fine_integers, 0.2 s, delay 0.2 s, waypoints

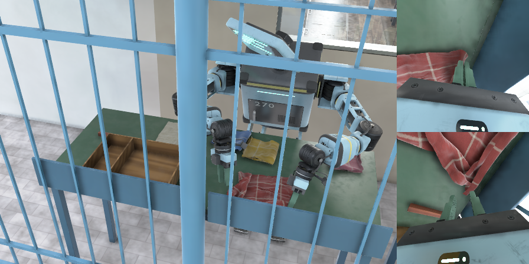R 666 -122 83, 31 14 -94, 63 70 32, 32. L 699 139 49, 43 -22 -88, 90 0 44, 2. Base. Camera 1865 113 1170, -79 -22 -58, -27 96 0
66599,-12206,8289,10602,26710,3663,3243,69922,13898,4919,19285,18271,2323,214,0,0,0

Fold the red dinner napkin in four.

66641,-12212,8271,10640,26783,3611,3243,69927,13888,4939,19280,18274,2327,0,-37,16,0
